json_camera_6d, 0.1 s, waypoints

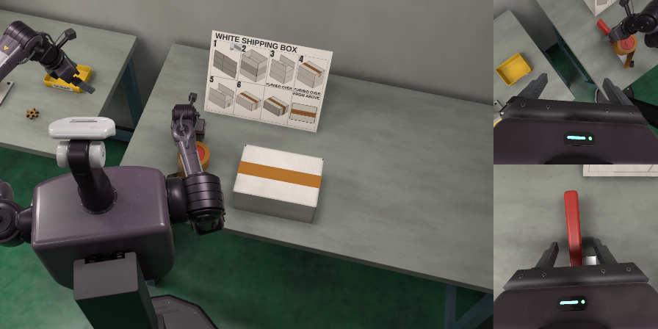R -196 -107 1990, 1 25 97, 99 11 -4, 69. L -506 -267 1720, 35 27 90, 58 69 -43, 110. Base. Camera 1639, 3 -55 -84
{"right": {"position": [-0.196, -0.107, 1.990], "rotation": [0.121, -0.963, 0.242, 0.993, 0.115, -0.041], "gripper": 0.069}, "left": {"position": [-0.506, -0.267, 1.720], "rotation": [0.733, -0.675, -0.081, 0.584, 0.687, -0.432], "gripper": 0.110}, "base": [0.000, 0.000, 0.000]}

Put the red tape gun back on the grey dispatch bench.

{"right": {"position": [-0.194, -0.116, 1.944], "rotation": [0.119, -0.962, 0.244, 0.993, 0.109, -0.051], "gripper": 0.074}, "left": {"position": [-0.506, -0.267, 1.720], "rotation": [0.734, -0.674, -0.081, 0.584, 0.688, -0.431], "gripper": 0.110}, "base": [0.000, 0.000, 0.000]}
